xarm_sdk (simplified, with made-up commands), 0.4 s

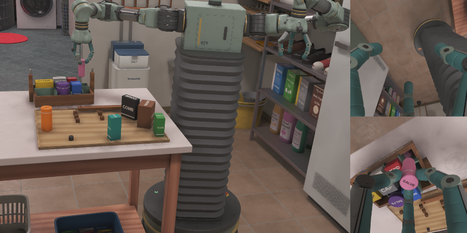R 93 -608 1049, 0 0 -100, 67 74 1, 24, tips 0 -20 146, 18 11 146, -17 9 146. L 368 286 1214, 0 0 -100, 34 -94 0, 92, tips 0 53 146, 47 -27 147, -46 -27 147. Base. Camera 2235 -373 1648, -92 10 -37, 7 99 8
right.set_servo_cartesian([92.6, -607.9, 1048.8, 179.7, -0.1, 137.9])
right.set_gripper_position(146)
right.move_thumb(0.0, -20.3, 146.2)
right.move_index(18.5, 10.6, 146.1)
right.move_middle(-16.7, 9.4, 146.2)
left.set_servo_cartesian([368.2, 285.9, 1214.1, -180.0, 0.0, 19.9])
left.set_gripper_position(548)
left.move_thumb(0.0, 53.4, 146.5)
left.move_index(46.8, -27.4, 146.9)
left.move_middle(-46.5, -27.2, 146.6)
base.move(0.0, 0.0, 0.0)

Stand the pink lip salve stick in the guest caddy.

right.set_servo_cartesian([94.2, -608.5, 1024.6, 180.9, -1.2, 137.4])
right.set_gripper_position(57)
right.move_thumb(0.0, -12.9, 142.9)
right.move_index(8.2, 3.2, 141.2)
right.move_middle(-6.7, 5.4, 141.2)
left.move_thumb(0.0, 52.9, 146.4)
left.move_index(46.5, -27.2, 146.9)
left.move_middle(-46.6, -26.7, 146.6)
